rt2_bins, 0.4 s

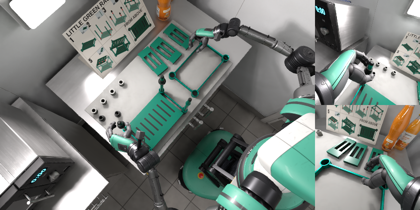R 608 -287 65, 1 44 -90, 100 -1 0, 28, tips 15 26 124, 24 68 125, 6 68 125, -10 41 66, -21 39 59. L 595 260 192, 55 -51 -66, -70 -72 -2, 35, tips 15 -22 124, 24 -72 125, 7 -72 126, -10 -40 62, -21 -39 56. Base. Camera 382 273 1069, 17 -20 -97, -76 -65 0

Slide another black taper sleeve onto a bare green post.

0 128 128 128 128 128 128 181 128 128 128 128 128 128 128 128 128 128 128 128 128 128 128 122 139 139 128 128 126 150 128 129 128 128 128 128 128 127 128 128 128 130 128 128 130 128 128 128
